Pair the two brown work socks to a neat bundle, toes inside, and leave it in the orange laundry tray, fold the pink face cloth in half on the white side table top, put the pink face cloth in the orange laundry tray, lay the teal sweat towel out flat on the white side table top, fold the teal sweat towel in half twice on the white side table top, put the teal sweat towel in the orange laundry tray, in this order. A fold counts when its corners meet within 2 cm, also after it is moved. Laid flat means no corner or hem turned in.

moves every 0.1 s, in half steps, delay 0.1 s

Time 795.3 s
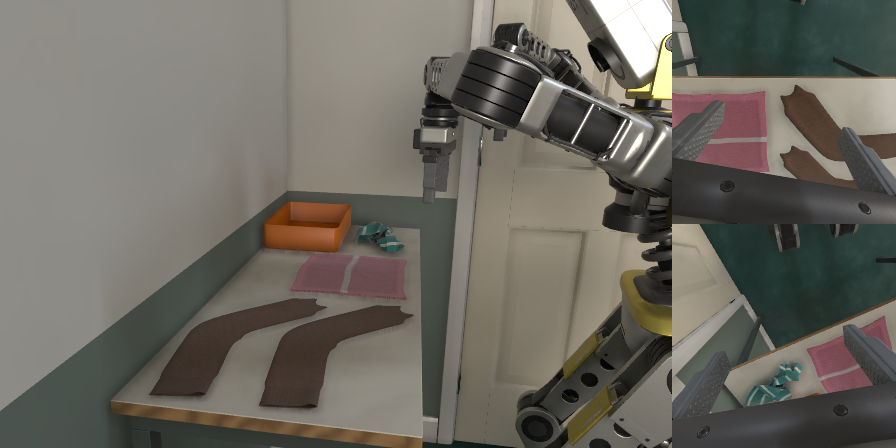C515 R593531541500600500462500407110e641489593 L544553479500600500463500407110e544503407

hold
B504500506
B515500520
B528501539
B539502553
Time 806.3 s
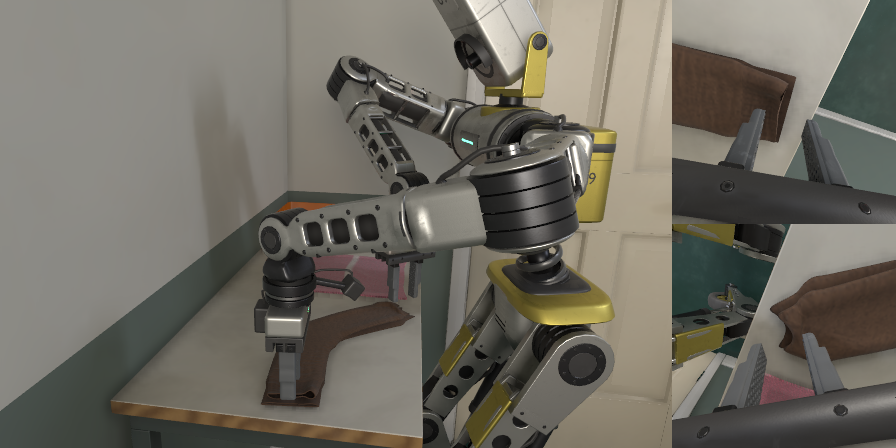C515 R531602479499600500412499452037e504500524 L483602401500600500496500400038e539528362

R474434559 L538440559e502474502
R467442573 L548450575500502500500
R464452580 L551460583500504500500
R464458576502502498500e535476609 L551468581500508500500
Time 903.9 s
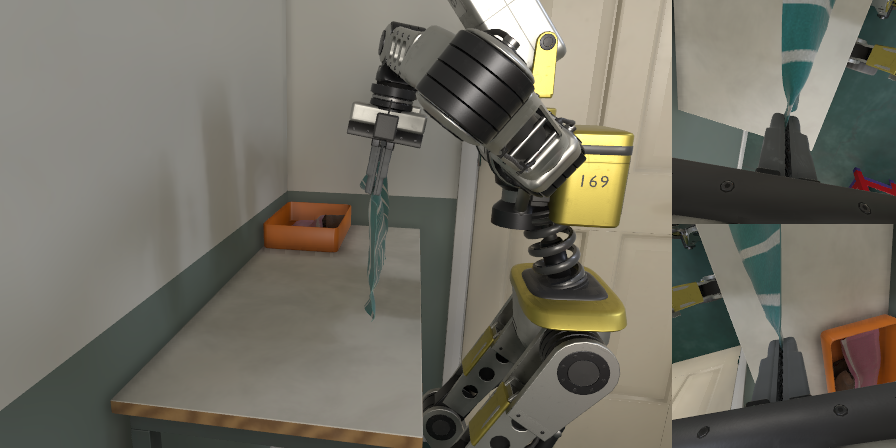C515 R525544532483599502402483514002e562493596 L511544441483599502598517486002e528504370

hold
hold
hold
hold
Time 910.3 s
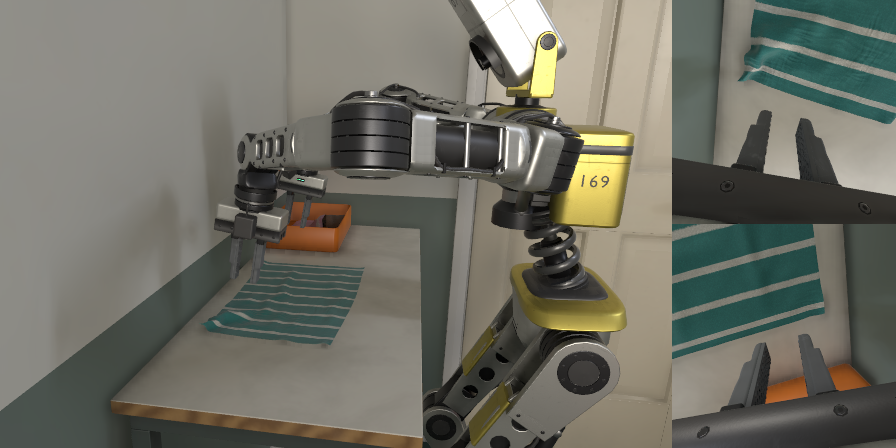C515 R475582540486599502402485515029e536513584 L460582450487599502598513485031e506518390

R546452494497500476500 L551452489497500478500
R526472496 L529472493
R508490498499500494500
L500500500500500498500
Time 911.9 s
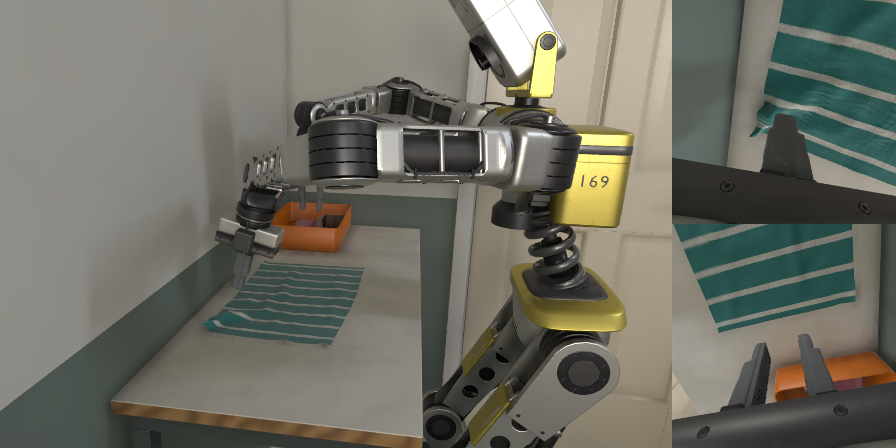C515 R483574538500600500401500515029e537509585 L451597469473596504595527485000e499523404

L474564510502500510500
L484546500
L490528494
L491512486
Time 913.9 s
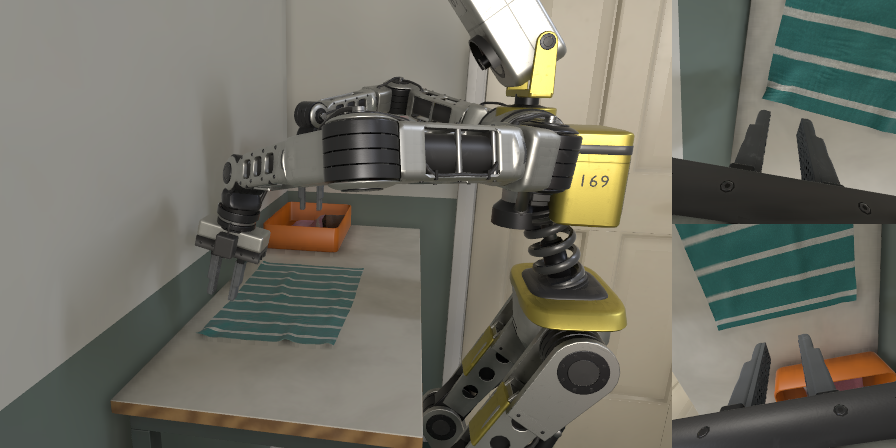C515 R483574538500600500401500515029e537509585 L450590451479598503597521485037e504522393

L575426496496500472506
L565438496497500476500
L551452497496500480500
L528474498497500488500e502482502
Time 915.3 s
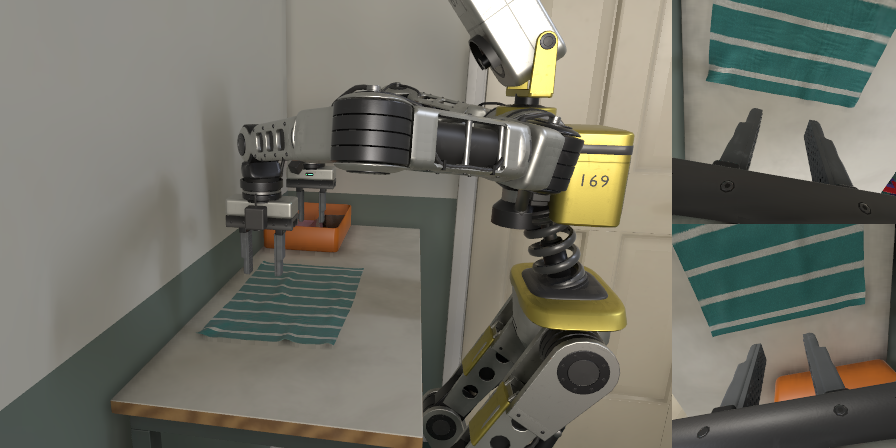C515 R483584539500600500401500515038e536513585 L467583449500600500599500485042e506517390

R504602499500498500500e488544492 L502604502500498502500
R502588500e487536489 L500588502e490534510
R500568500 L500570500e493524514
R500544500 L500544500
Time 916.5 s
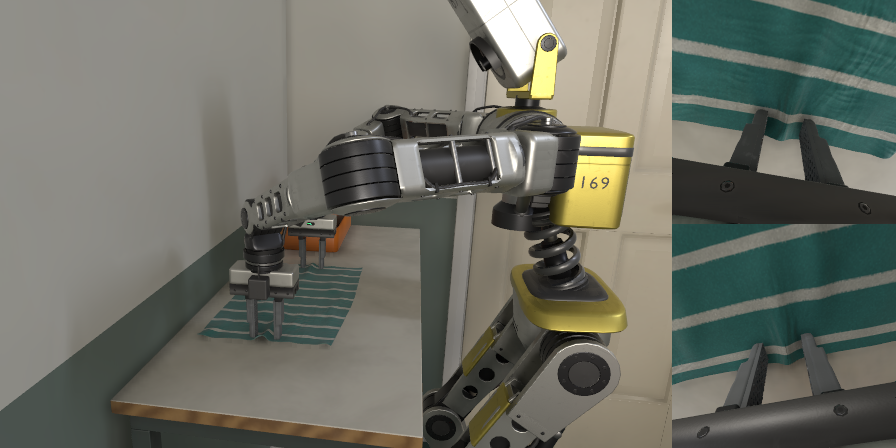C515 R484611539500600500401500513034e532526583 L467611450500600500599500487032e503529394

hold
R500506502500500500490 L502506498500500498490
R500506502500500500490
R500506502500500500497 L500506498500500500497
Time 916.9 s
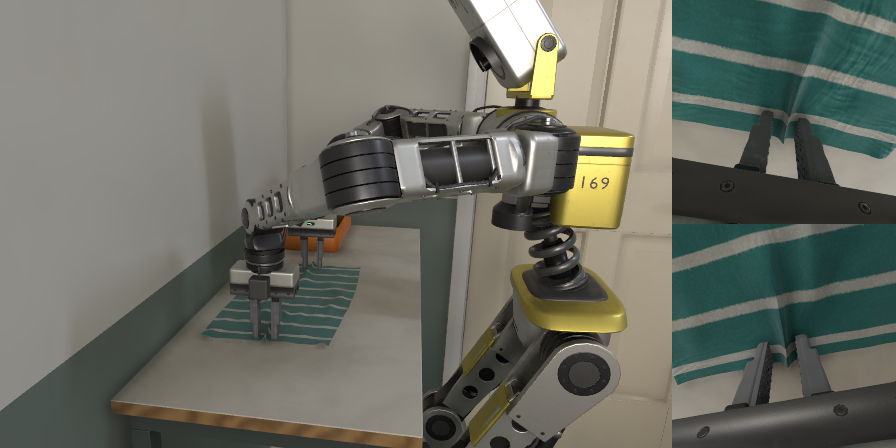C515 R484611539500600500401500513024e533526583 L467611450500600500599500487022e503529394

hold
hold
hold
R500506502500500500490 L500506498500498500490
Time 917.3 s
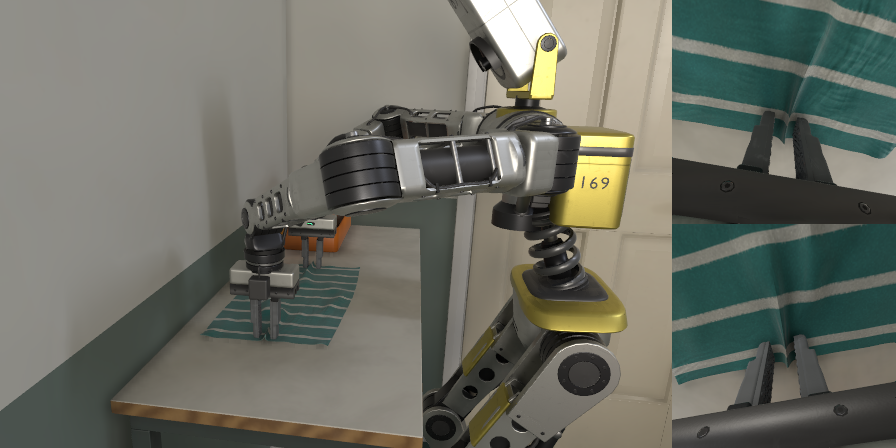C515 R484611539500600500401500513021e533526583 L467611450500600500599500486020e503529394

R500506502500500500490
R500506500500500498497 L500506500500500498497
hold
L502506500500500500504
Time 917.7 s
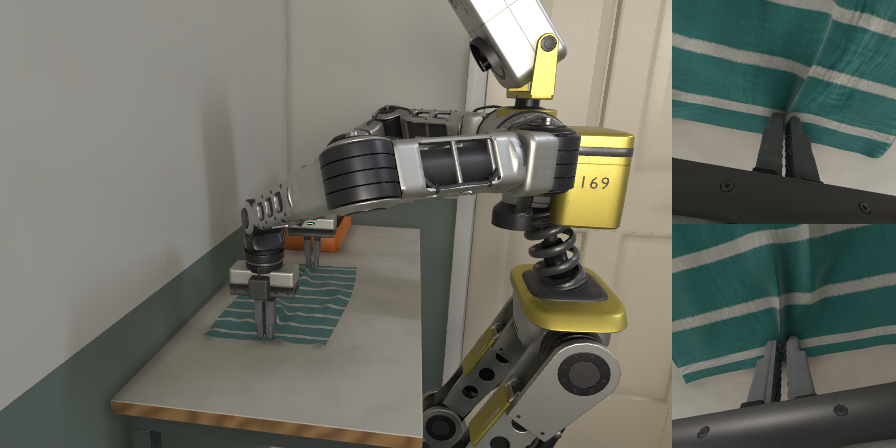C515 R484611539500600500401500513008e533526583 L467611450500600500599500487005e503529394

hold
R500506502500500500495 L500506498500500500495
hold
hold
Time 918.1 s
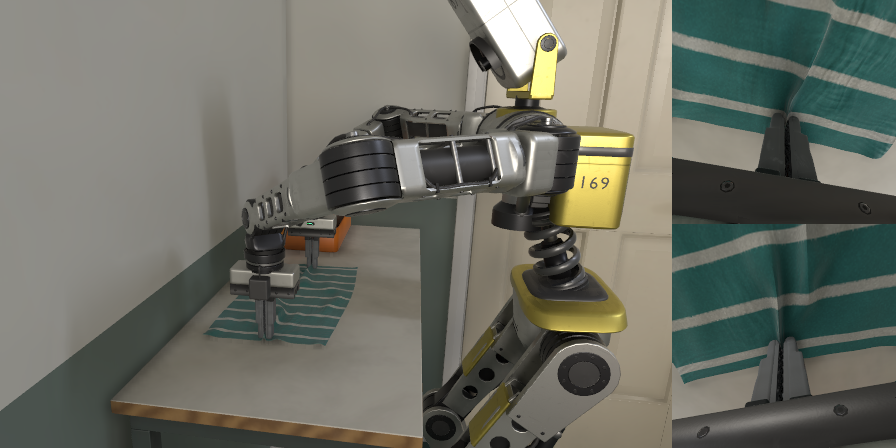C515 R484611539500600500401500513002e533526583 L467611450499600500599501487002e504529393

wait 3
R500484502 L500482498
R502458502 L502458498
R510432498 L510432500
R524424497 L524424497
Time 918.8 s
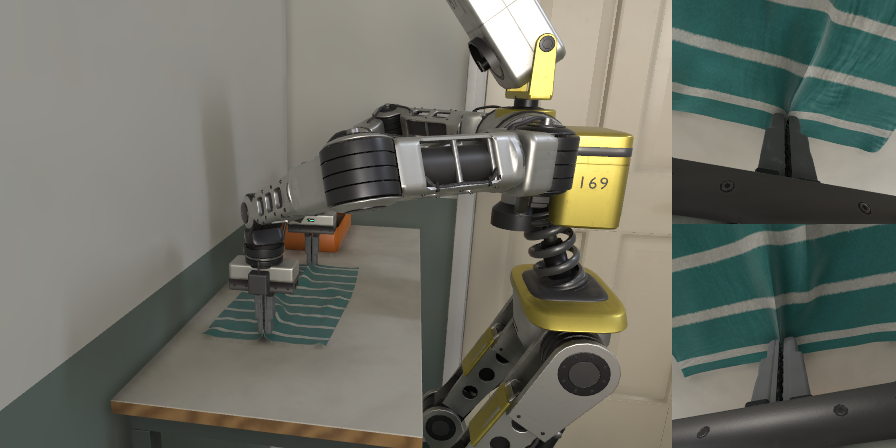C515 R484607539500600500401500513002e533524584 L467607450500600500599500487002e504527392

R542432495 L544430494
R562444492e530460526 L564444492
R578452491 L578452491500500498500
R586456489 L584458490
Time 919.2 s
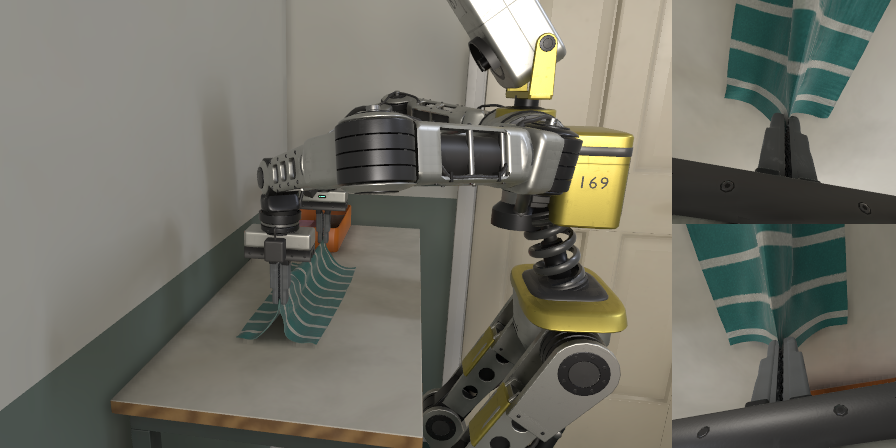C515 R490594538500600500401500513002e539516589 L474594449499600500599501487002e508521386

R588460489 L588460489
R588460489 L588460489
R588460489 L588460489
R584462490e535476519 L584462490e530482477
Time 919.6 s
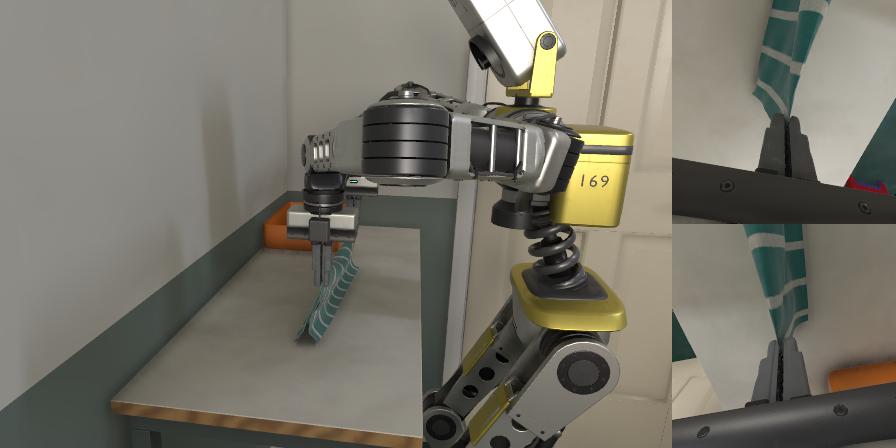C515 R511583535500600500401500513002e547511595 L494583446500600500599501487002e515517378

R572468492 L572468490
R556476494 L556476492
R530488497 L530488497
R508496498 L508496500
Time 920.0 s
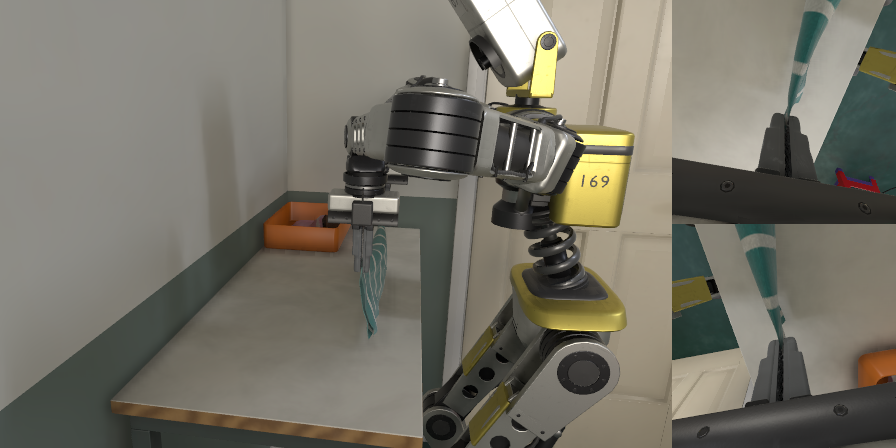C515 R526576533500600500401500513002e554507598 L510576444500600500599500487002e520515373

hold
hold
R500500500 L500500500
hold
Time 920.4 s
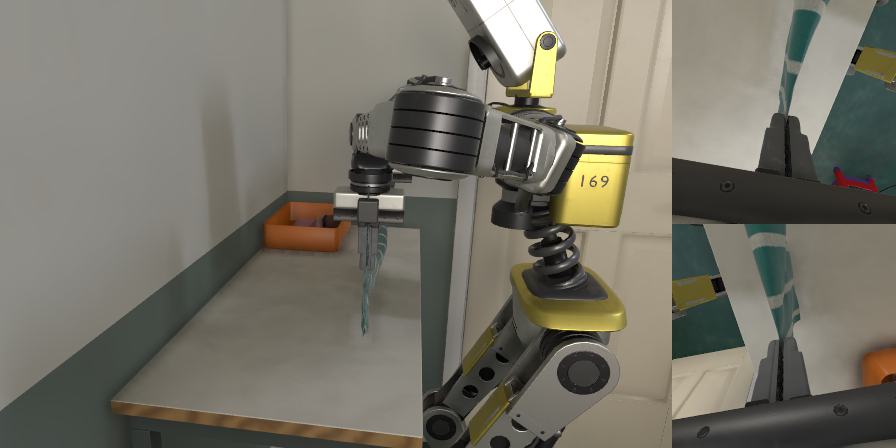C515 R527576533500600500401500513002e555507598 L511576444500600500599500487002e521514373

hold
hold
hold
hold
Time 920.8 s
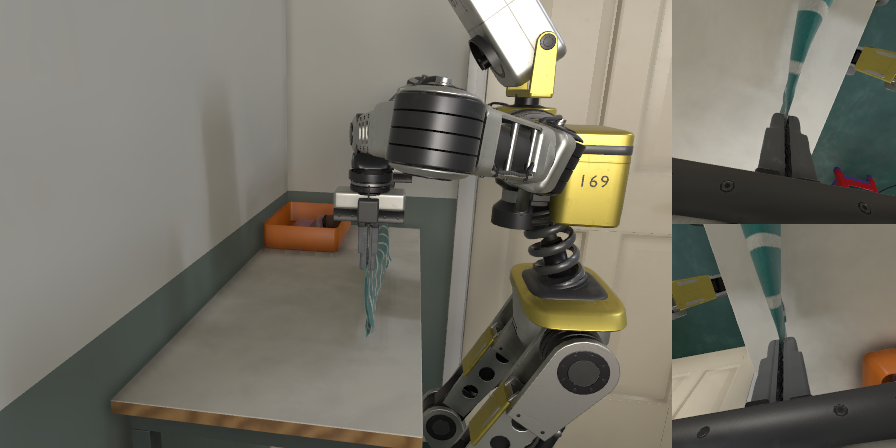C515 R527576533500600500401500513002e555507598 L511576444500600500599500487002e521514373

hold
hold
R478512503 L478512503
R452526507 L452526507
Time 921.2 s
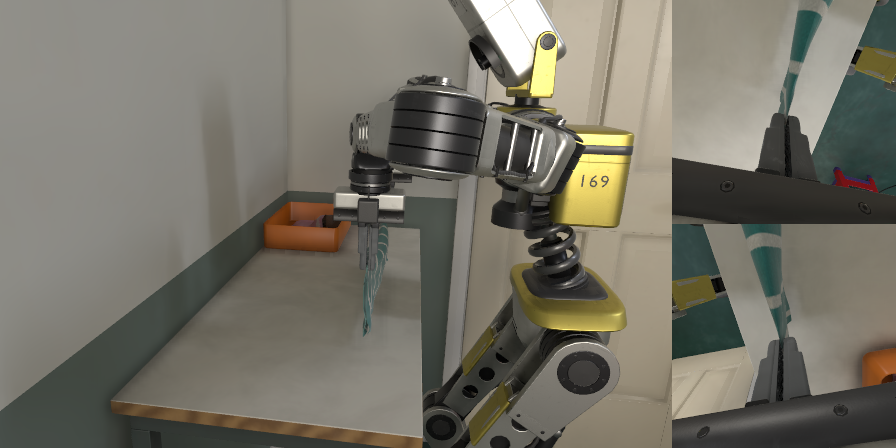C515 R527576533500600500401500513002e555507598 L511576444500600500599500487002e521514373

R432544509 L430544509
R422556509 L422556509
R418566510e457526475 L420566510
R418570510 L418570510
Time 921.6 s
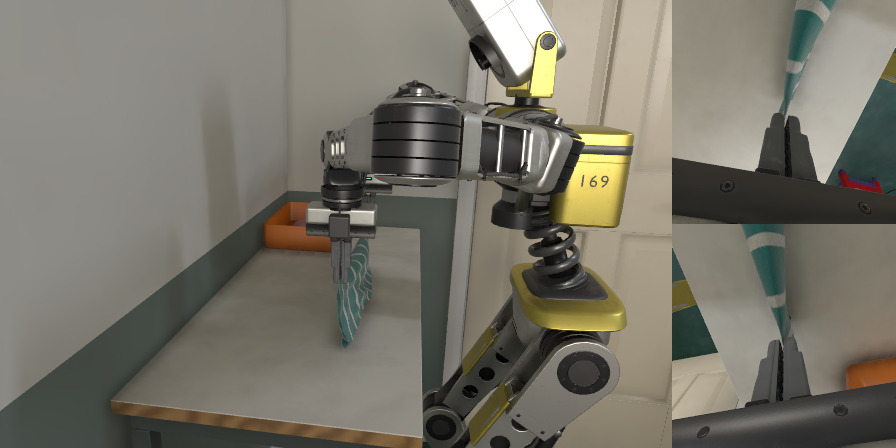C515 R514584535501600500401501513002e548511596 L498584446501600500599499487002e516518377

R420572510 L420572510e466520540
R422572509 L422572509e468526540
R426568510 L426568510e469528544
R434560509 L434560509
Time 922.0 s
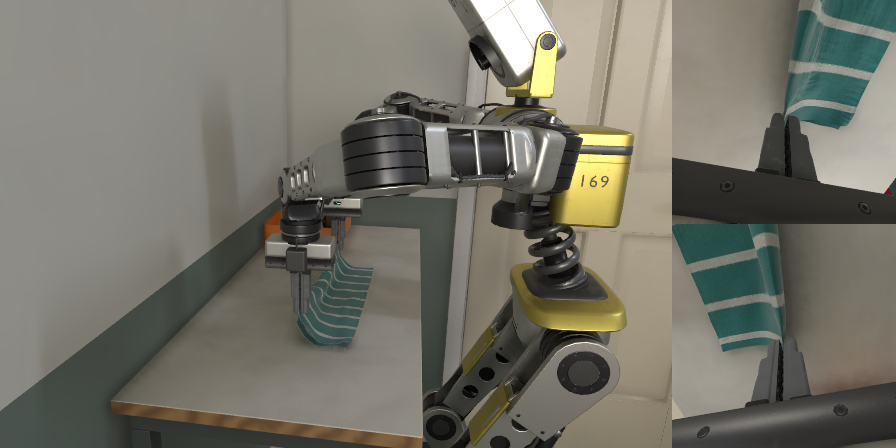C515 R497599537501600500401501513002e539518589 L481599448501600500599499487002e509523385

R448544507 L448542507
R462526504500500502510 L462526504500500502510
R478512501500500502506 L476512503500500502506
R486504501500500502513 L484504502500500500516
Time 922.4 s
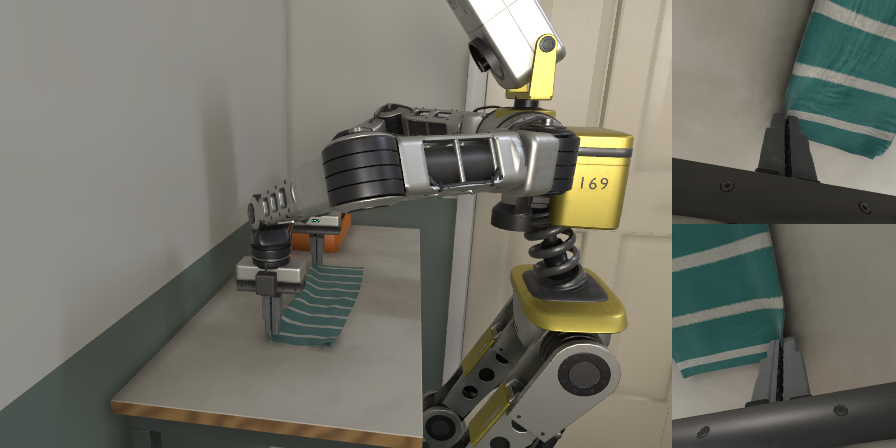C515 R486609539501600500401501513005e534525584 L470609449500600500599500487002e504528392

R486498501 L486498503
R482494502500500500515 L484494502500500500511
R480484502 L482484502
R482470502500500500503 L480468502500500502504
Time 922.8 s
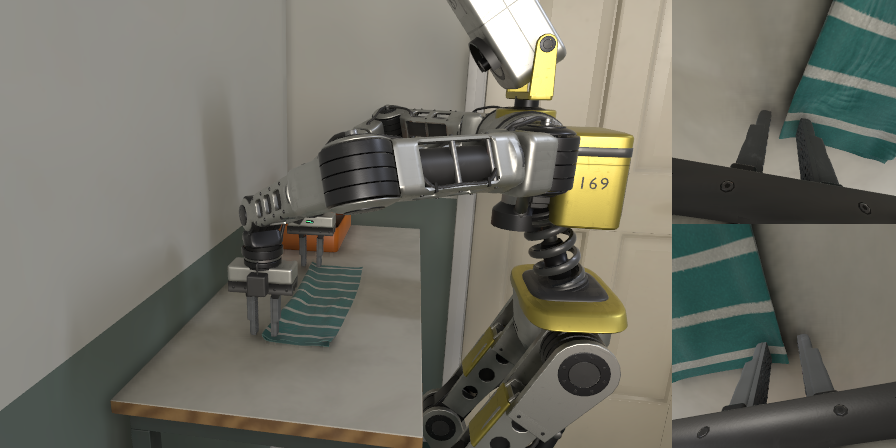C515 R483609539500600500401500513027e532526583 L466609450501600500599499487026e503528394

R492448500e502470502 L490448502
R506430501500500500503e510460510 L506432499500500500503
R530424497e523452521 L532426495
R554430494500500500503e531458528 L556430494500500500503
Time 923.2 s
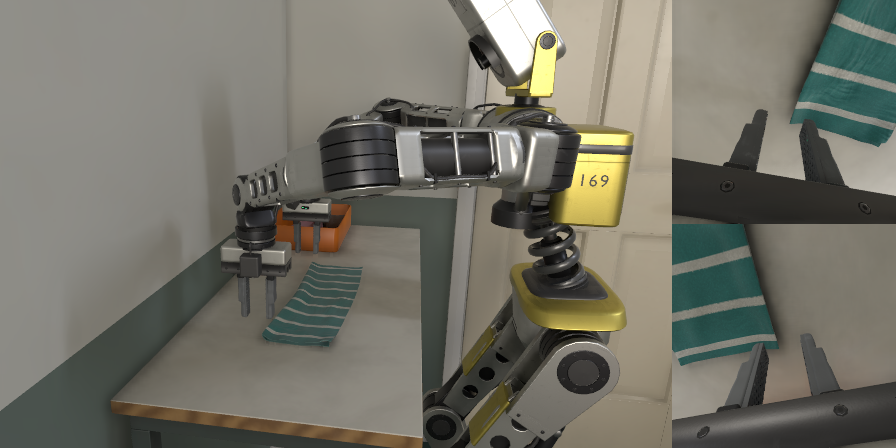C515 R481599539500600500401500513033e533520583 L464599450500600500599500487033e504523393

R570436491 L570434493
R574442492 L574442490
R564452492 L563452490
R548462493 L548464493
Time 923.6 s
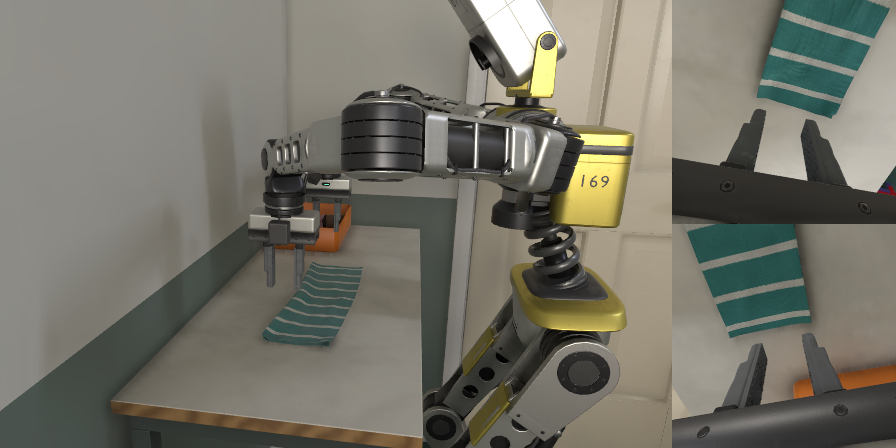C515 R494585537499600500401499513036e541512590 L478585448499600501599501487036e510517385

R528480496 L526480498
R510494500500500498503 L510494500500500498503
hold
hold
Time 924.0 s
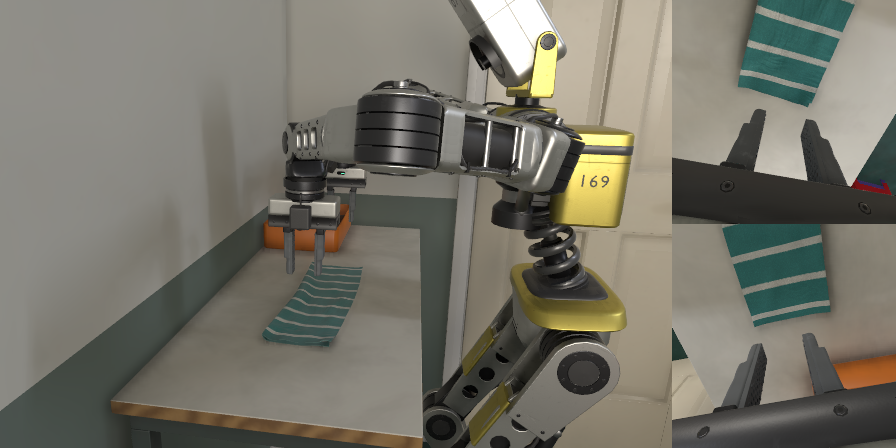C515 R501580536500600500401500513039e545510592 L484580448500600500599501487036e512515381

hold
L500500500500500500503
L500500500500500500503
hold
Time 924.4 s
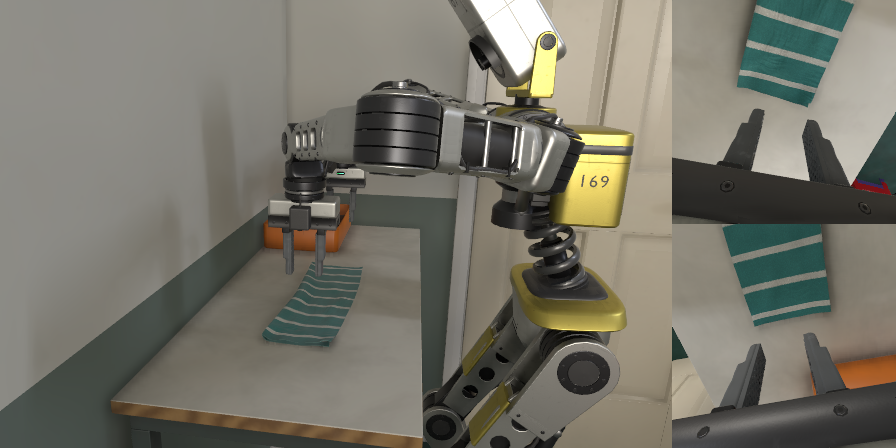C515 R501580537500600500401500513039e544510592 L484580448500600500599500487039e512515381

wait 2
R501498514 L502500518500490500500
R503496530 L504498538500482500500
R506496546500502500500 L506498556500474500500
R508494554 L507498566500468500500
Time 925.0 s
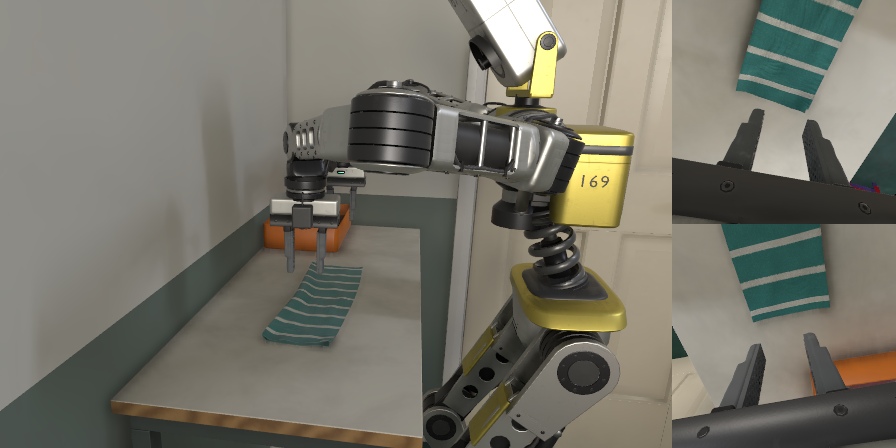C515 R501580538500600500401500513039e546510594 L485580450500600500600500491039e510515384

R507494560 L508498572500464500500
R508494562 L508498574500462500500
R508494562500502500500e542500523 L508498574500462500500e472486568
R507494560 L508498574500462500500
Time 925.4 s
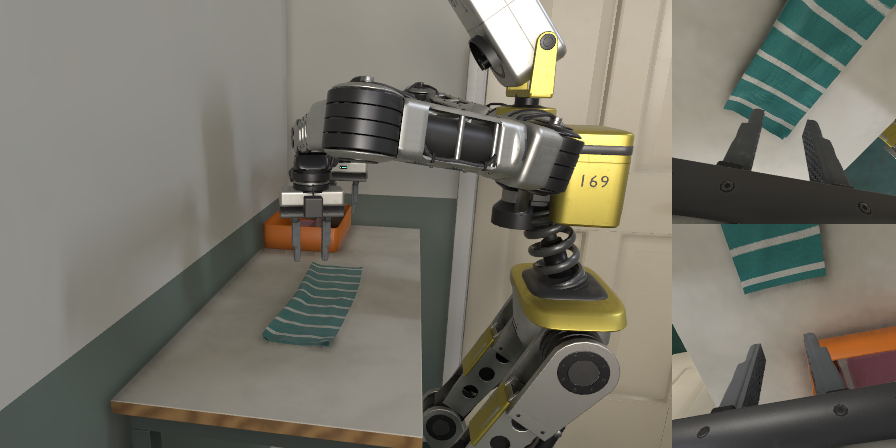C515 R503578552500600500401500514039e555512600 L487580466500600500598500519039e503514397

R507494560 L508496574500464500500
R509494559 L511498575502464500500
R509492559 L510500574500464500500
R508492556502502500500 L510502574500462500500
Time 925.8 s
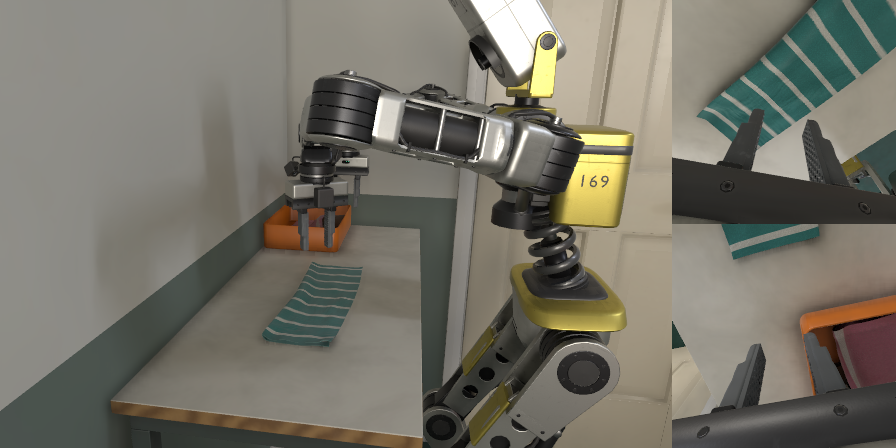C515 R505577565500600500401500514039e564513605 L489579482500600500590500544039e499512412

R507492550 L511506575500462500500
R506492544 L511510577500464502504
R505490540 L513514577500464502500
R506490538 L515518577500464502500
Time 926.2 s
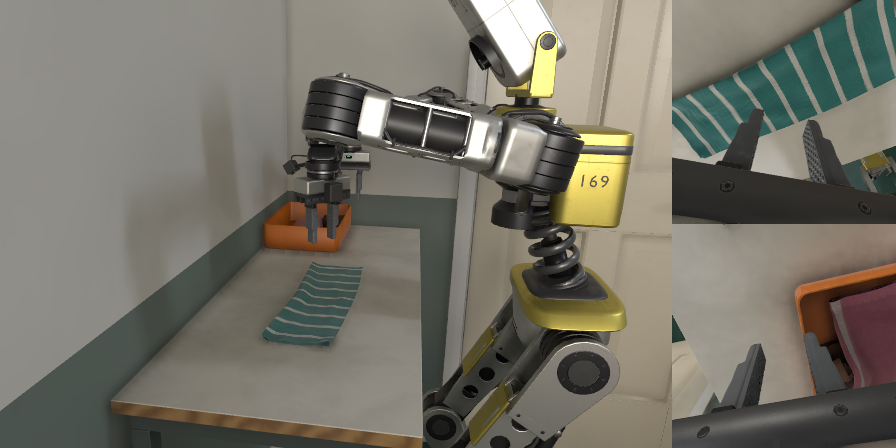C515 R506575575500600500401500515039e571515607 L491580498500600499574500567043e497512428

R506488536 L515518577498464500500
R506488536 L515518577498464500505e514508581
R506490536 L515518577500462502500e518508580
R508490535 L515518577500462502500
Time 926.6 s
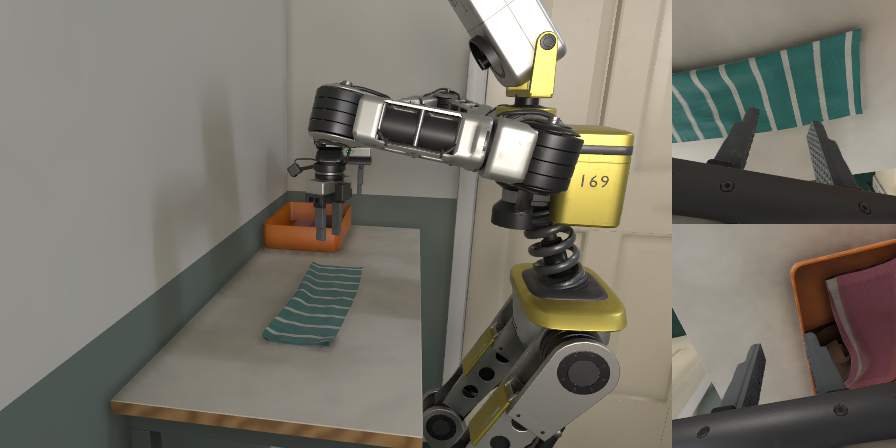C515 R508573583500600500401500515039e575516608 L494584514500600498554502584048e499514445

R508490535 L515518575500464500500
R505490534 L514518573498466500504
R505492530 L512514563498470502500
R505494521 L511510549500478502500
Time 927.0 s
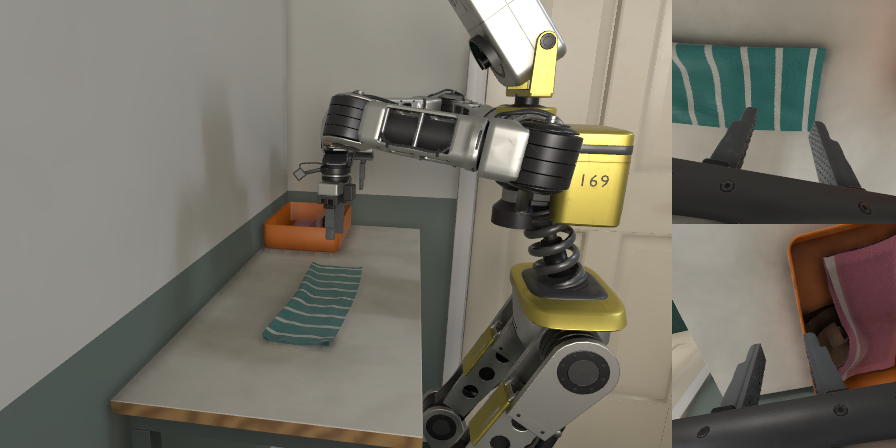C515 R509571590500600500401500515039e579517609 L497587528500600497532502595052e504518462

R503496512 L504506526500488502500
hold
hold
hold
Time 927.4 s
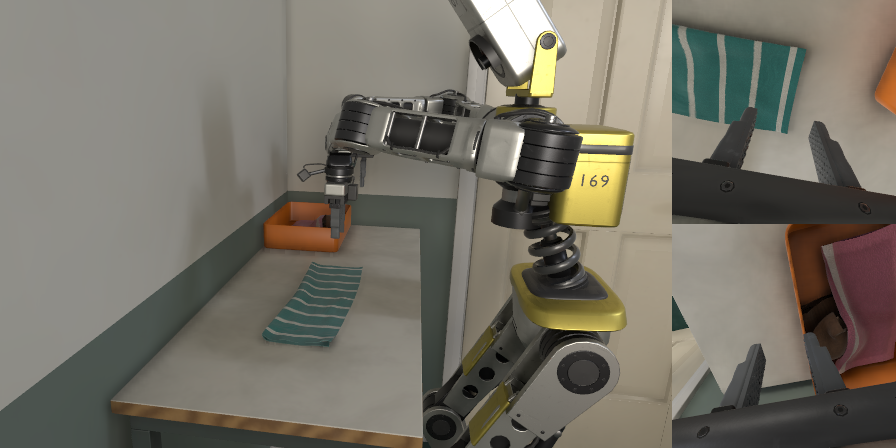C515 R510570594500600500401500515039e580517609 L499589537499600496519504598052e508520469

hold
hold
L500522498
L501548496
L501572496
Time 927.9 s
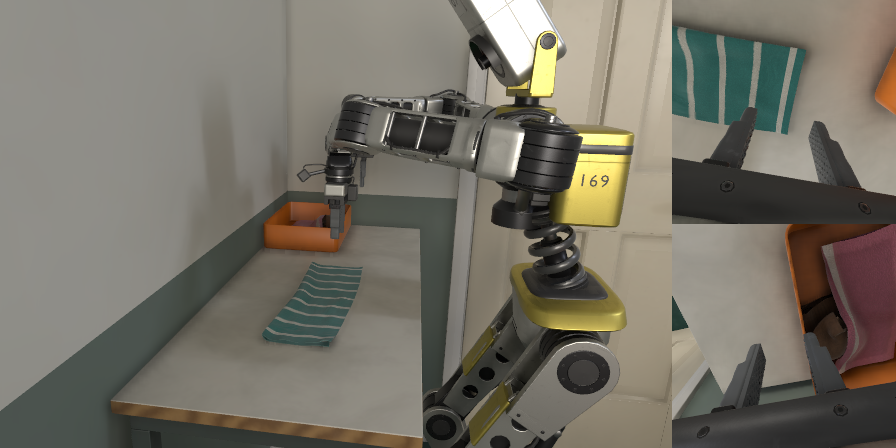C515 R510570594500600500401500515039e580517609 L499591537499600497519503598052e508521469

L499580496
L500572498
L500556500
L500536500
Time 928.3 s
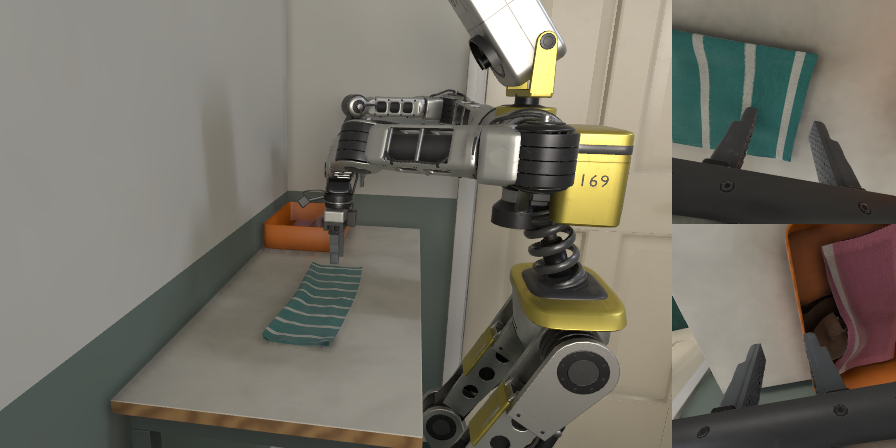C515 R510570594500600500401500515039e580517609 L499605536499600496519504598052e509530470

L500522498
L499510494
L499506486498500500487
L498506480
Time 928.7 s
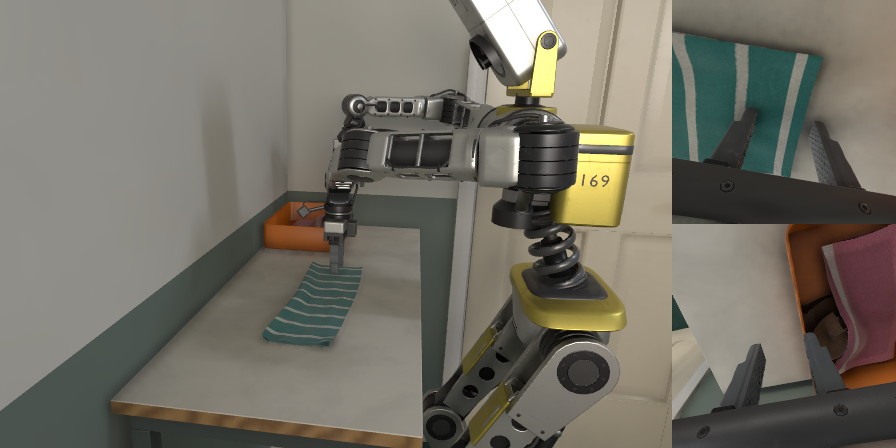C515 R510570594500600500401500515039e580517609 L499611536499600497519503598052e509532470

L495506479496500499473
L496506480494500499500
L498506484492500500490
L498506482490500502490
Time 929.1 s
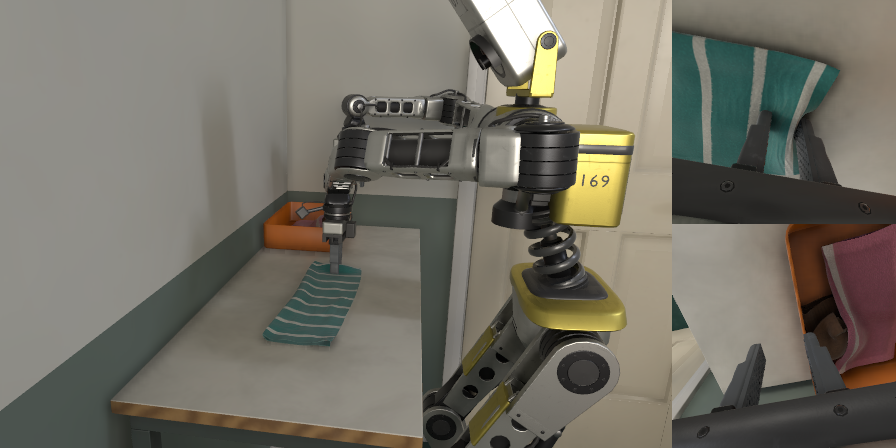C515 R510570594500600500401500515039e580517609 L498611533499600495519505598025e508532468

L497506486488500503497
L497506486490500502492
L497506488494500501492
L497508488496500499492
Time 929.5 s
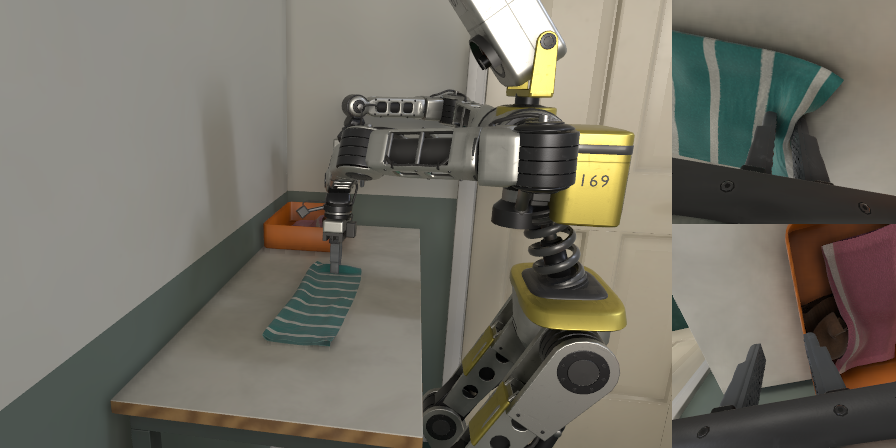C515 R510570594500600500401500515039e580517610 L498611531498599490519510598016e509531470

hold
L498506492496500501495
L498506492496500501495
hold
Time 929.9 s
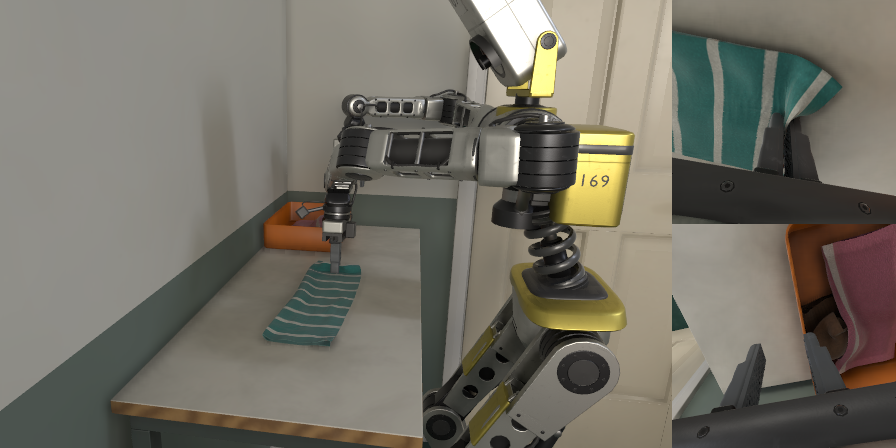C515 R510570594500600500401500515039e580517609 L498611530498599489519511598004e509532469

hold
hold
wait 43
R496502480498508500500
R491506459498518500503 L499502496500500500500
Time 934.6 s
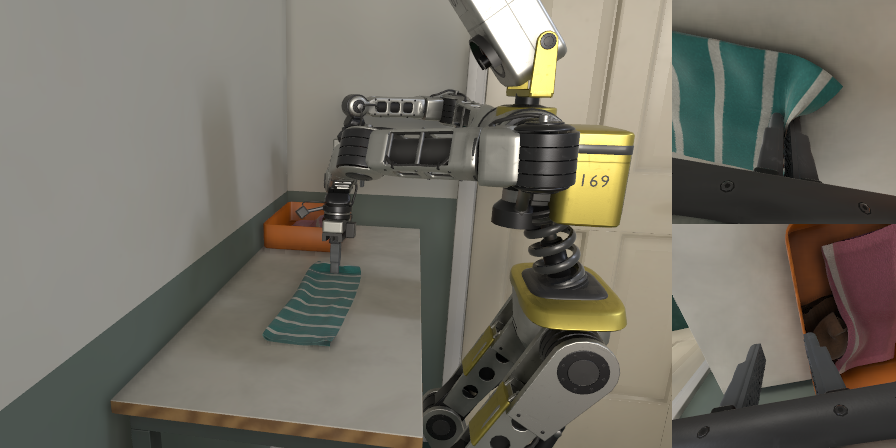C515 R510570594500600500401500515039e580517609 L498611530498599488519512597004e509532470

R488508439500526500500e472484492 L497484488506500499500
R486510427500532500500 L495460479514500497500
R484508420500534500500 L494436464521500495500
R486510419500536498503 L492428453525500494500
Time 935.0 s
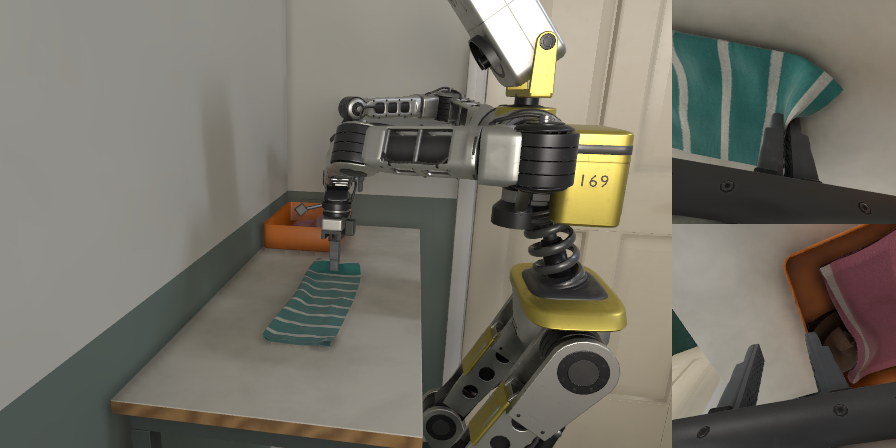C515 R508571584500600500404500529042e575514608 L497609529498600491519509598004e505528464

R484510420498536500500 L488430439525500494500
R484510420498536500500 L488438427525500494500
R484510418498536500500e447480473 L486446419523500495500
R486510417500536500504 L485456413523500495500
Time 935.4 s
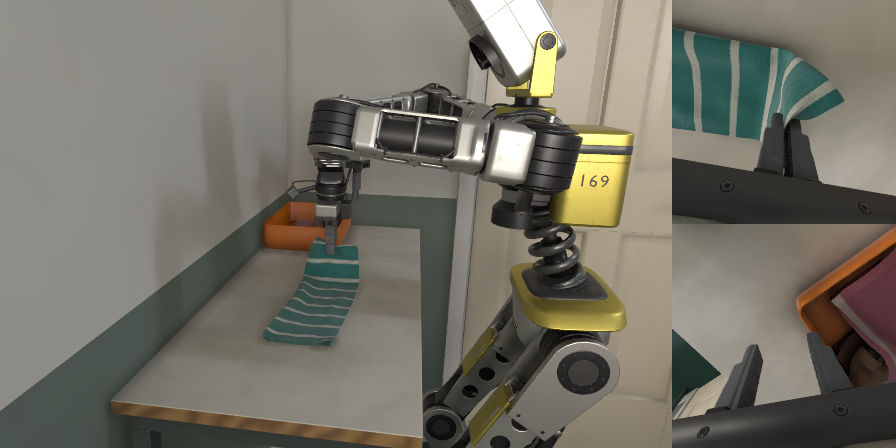C515 R504573567500600499415500553045e564512604 L495594518502600509519491598004e497518440

R486510419500536500500 L484468409521500495500e507490367
R486512419498536498500 L483478405521500495500
R484510420498536498500 L483488405521500495500
R484510420498536500504 L483496403520500496500
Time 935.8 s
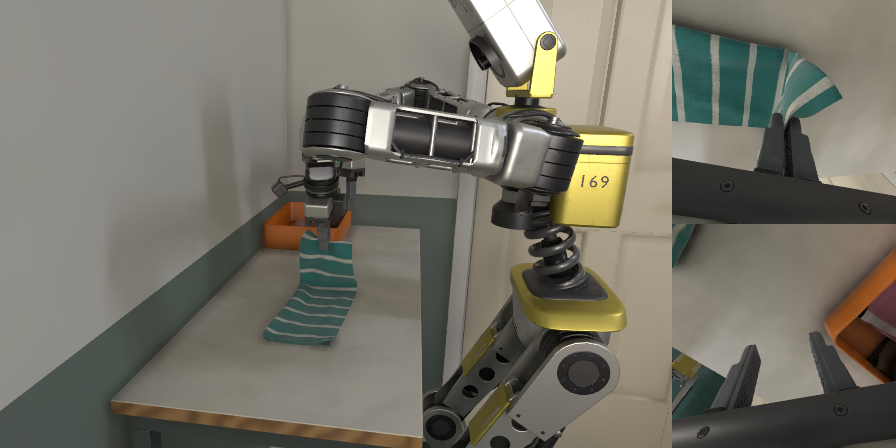C515 R501576547501600499434501575049e552508597 L491585497505596528518471594004e498516411

R484510420498536500500 L483504403520500496500
R485510421498536500500 L483512405521500495500
R484510420500536500500e448488442 L481524408523500495500
R486510419500536500504 L482534412523500495500
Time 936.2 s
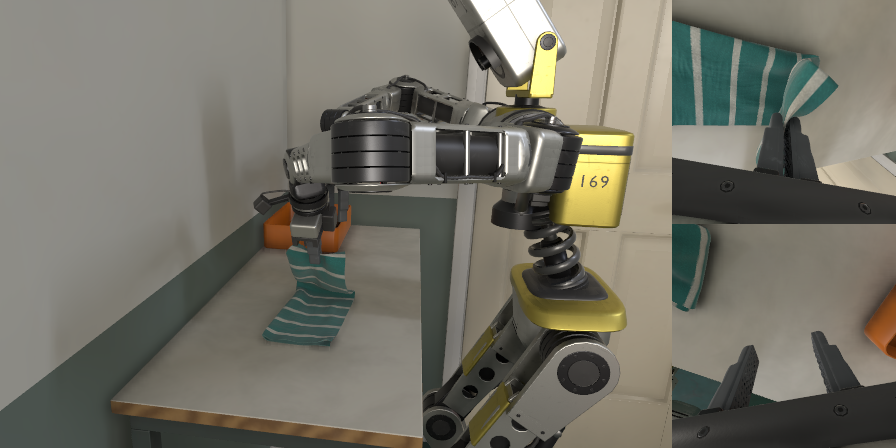C515 R497578530500600498456502590053e540507587 L488585476508590543517457588004e508523386

R484510420498536500500 L485540423521500495500
R484512420498536500500 L488542437520500496500
R484510420498536500500 L492544453518500496500
R486510419500536500504 L493546467516500498500
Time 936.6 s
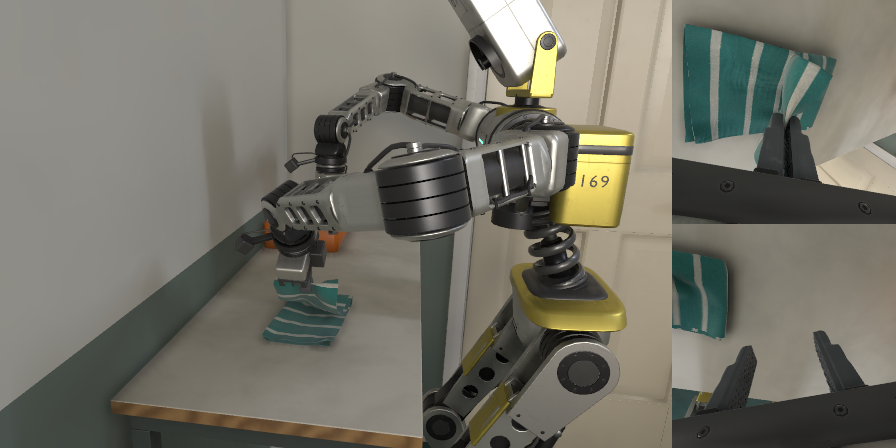C515 R494580513500600497481503598057e530506574 L485593460511582557515442580004e520530372

R486510421500536500500 L494546475516500498500
R485510423498534500500 L495546479516500498500
R488508435498530500500 L498538482512500497500
R491506451498522500500e487498452 L497528488510500498500
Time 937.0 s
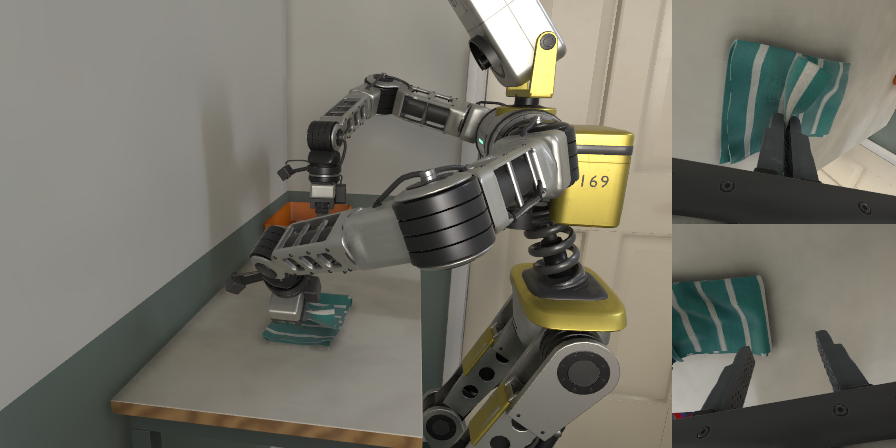C515 R491582496499600497507503600061e523507559 L483603454513574566514433573004e524536369

R494502473500512500500 L498516492
R496500491500504500500
R500500500
hold
